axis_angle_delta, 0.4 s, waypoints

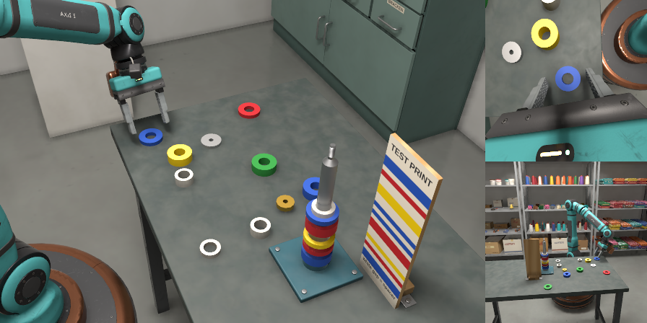R 457 116 46, 0 -45 -89, -100 0 0, 73. Camera 119 -851 812, 39 64 -66, 85 -52 1

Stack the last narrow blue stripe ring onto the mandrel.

position: 0.0 0.1 -2.9
